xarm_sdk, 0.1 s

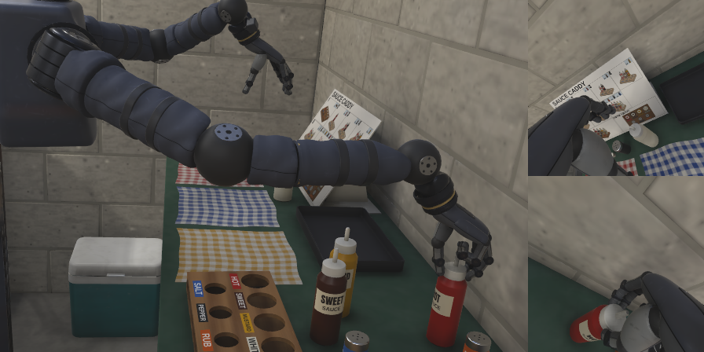R 696 -535 145, 0 0 -100, 94 -33 0, 31, tips 15 23 124, 24 68 125, 5 68 125, -9 40 60, -21 40 54. L 577 144 318, 0 0 -100, -100 0 0, 96, tips 15 12 123, 21 -106 124, 4 -106 125, -13 -107 122, -28 -104 102. Base. Camera 33 -1267 605, 35 88 -33, 94 -34 9
right.set_servo_cartesian([695.5, -535.2, 145.2, 179.8, 0.0, 70.9])
right.set_gripper_position(271)
right.move_thumb(15.3, 22.7, 124.4)
right.move_index(24.2, 68.3, 125.1)
right.move_middle(5.4, 68.3, 125.0)
right.move_ring(-9.4, 39.8, 59.9)
right.move_little(-21.1, 39.6, 54.3)
left.set_servo_cartesian([577.3, 143.6, 317.9, 179.9, 0.0, -89.9])
left.set_gripper_position(850)
left.move_thumb(15.1, 12.0, 123.1)
left.move_index(21.1, -105.7, 124.2)
left.move_middle(4.0, -106.2, 125.3)
left.move_ring(-12.5, -106.9, 121.5)
left.move_little(-28.1, -104.4, 102.2)
base.move(0.0, 0.0, 0.0)

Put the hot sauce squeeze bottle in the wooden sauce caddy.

right.set_servo_cartesian([695.8, -535.4, 152.9, 179.8, 0.0, 70.9])
right.set_gripper_position(142)
right.move_thumb(18.3, 53.6, 114.2)
right.move_index(22.0, 51.9, 120.2)
right.move_middle(5.2, 53.0, 119.1)
right.move_ring(-9.5, 39.9, 58.6)
right.move_little(-21.0, 40.2, 52.6)
left.set_servo_cartesian([577.2, 143.7, 318.0, 179.9, 0.0, -89.9])
